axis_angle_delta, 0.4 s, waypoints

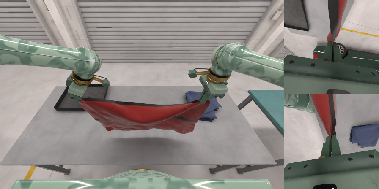R 400 -272 1291, -3 -1 -100, 100 1 -3, 4. L 397 281 1307, -3 51 -86, -100 0 4, 2. Base. Head 0 49. Camera 90 0 1683, 66 0 -75, 0 -100 0

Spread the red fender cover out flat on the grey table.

right position: -5.8 -0.1 -0.6; rotation: 0.01 0.99 0.11 3.4; gripper: 0.5
left position: -5.9 0.0 -0.9; rotation: 0.00 1.00 0.09 3.1; gripper: 0.0
base: 0.0 0.0 0.0
head: -0.2 0.0
